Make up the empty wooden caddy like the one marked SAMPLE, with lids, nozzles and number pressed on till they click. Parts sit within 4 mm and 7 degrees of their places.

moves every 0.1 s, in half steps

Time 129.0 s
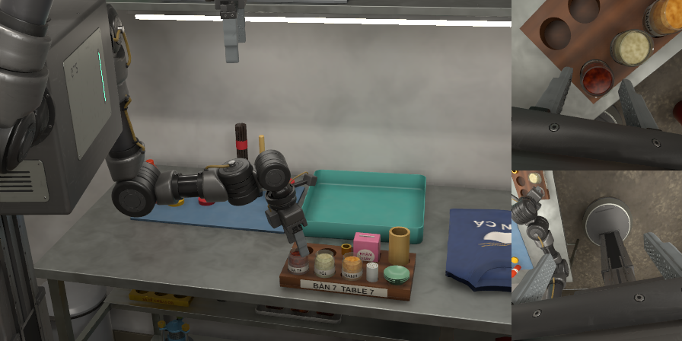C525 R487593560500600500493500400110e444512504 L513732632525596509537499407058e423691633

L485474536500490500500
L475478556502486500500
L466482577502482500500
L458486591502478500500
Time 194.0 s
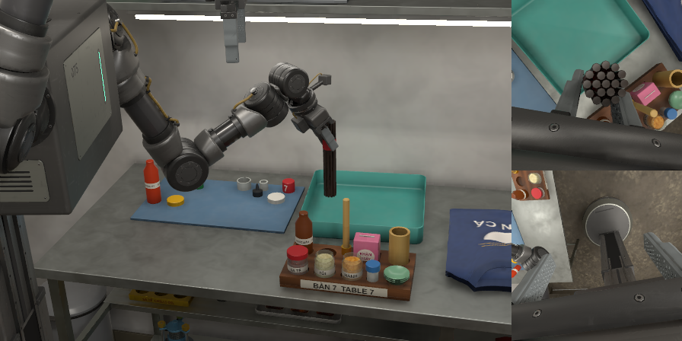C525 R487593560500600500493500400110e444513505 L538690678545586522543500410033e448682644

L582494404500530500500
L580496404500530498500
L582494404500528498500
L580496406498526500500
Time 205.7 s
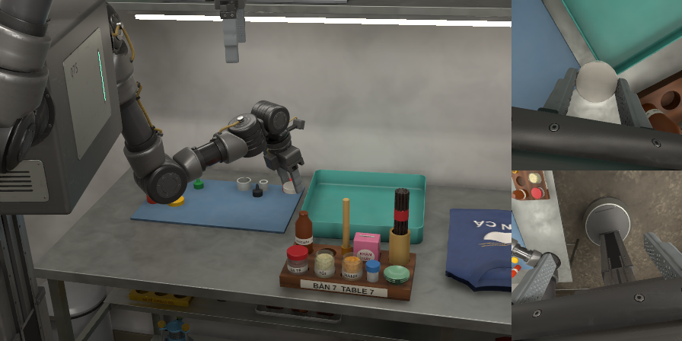C525 R487593560500600500493500400110e444512505 L513721687525596516554500416048e435688639

L555456400501530496500
L555462400501528496500
L552470396501528496500
L546482391501526496500
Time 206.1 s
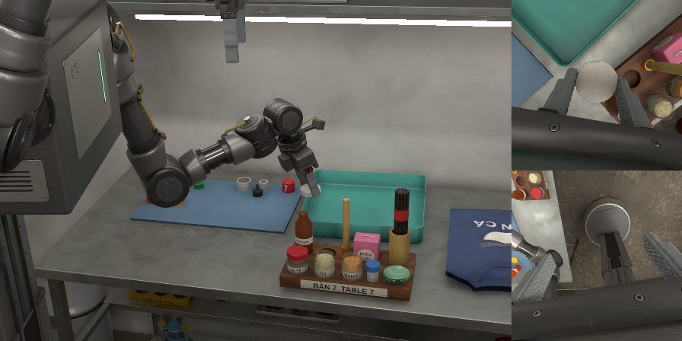C525 R487593560500600500493500400110e444512505 L524714667530595513537501407048e438688635

L537494388500524498500
L527508385498520498500
L518520384498518500500
L507534390498516502500
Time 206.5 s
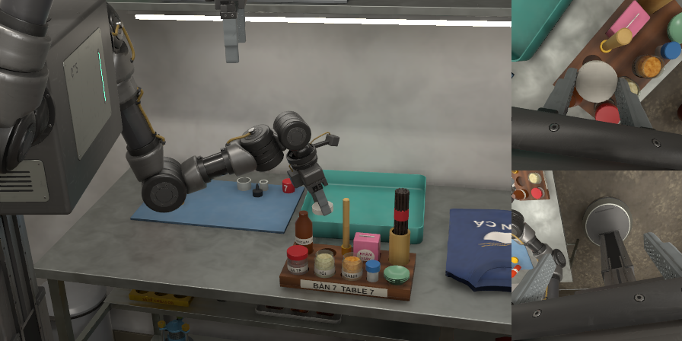C525 R487593560500600500493500400110e444512505 L529716644531595508524500403048e438688631

L502542399499516504500
L496548416497512506500
L495550436497510506500
L495548460499506508500
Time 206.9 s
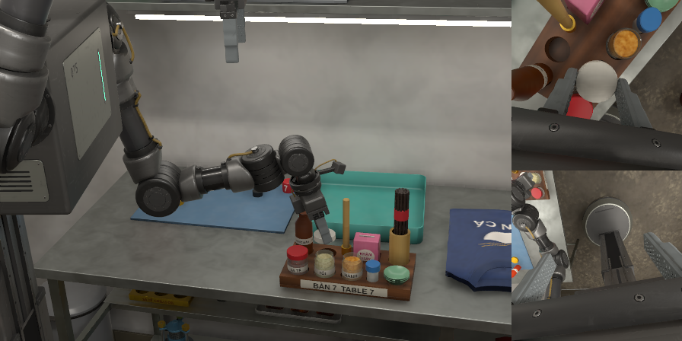C525 R487593560500600500493500400110e444512504 L528726628528596505516500401048e437689627

L497540478499504506500
L499524492499502504500
hold
hold
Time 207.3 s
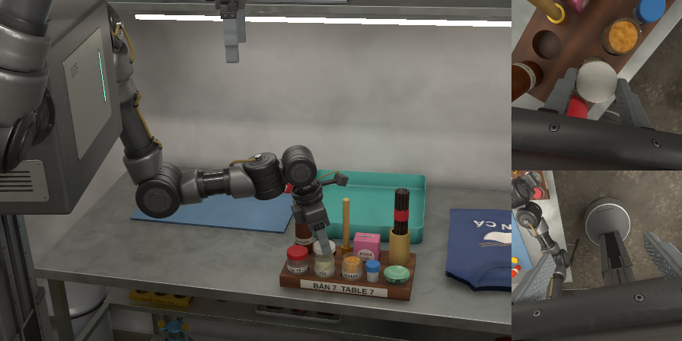C525 R487593560500600500493500400110e444512504 L528730627525597504515500401048e437689626

hold
hold
L500508500
L500516500502500498500
L500522500
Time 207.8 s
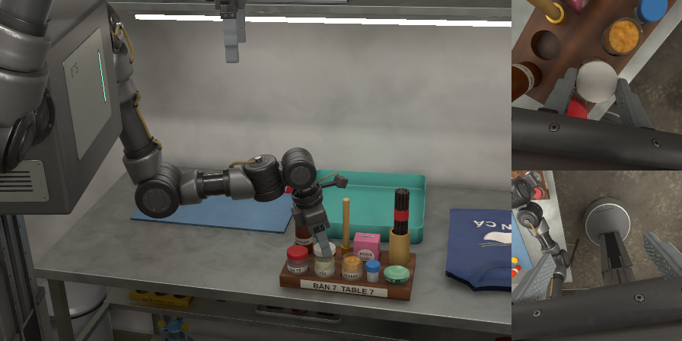C525 R487593560500600500493500400110e444512504 L528732627526597504515500401048e437689626

L500520502
L500520500
L500520500
L500522500
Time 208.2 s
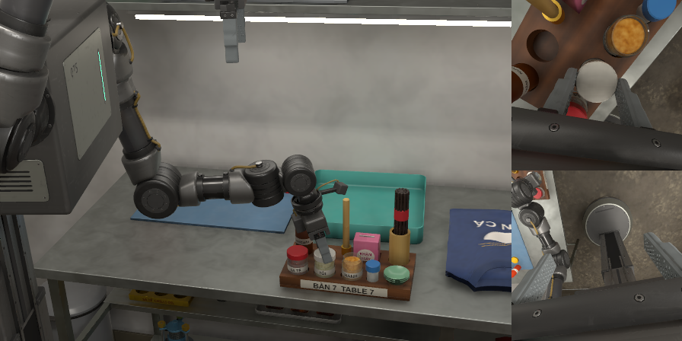C525 R487593560500600500493500400110e444512504 L528736627526596504515500401048e436689626

L500520500498500502500
L500524500
L500528500
hold
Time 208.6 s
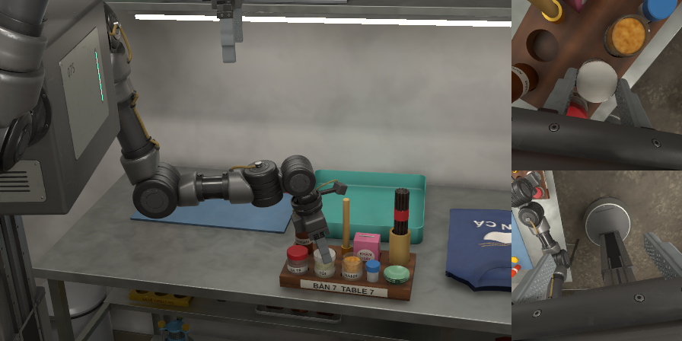C525 R486593560500600500493500400110e444512504 L528736627527596504515500401048e437689625

L500526500
L500518500
L498506500500500502500
L498494500
L498486500
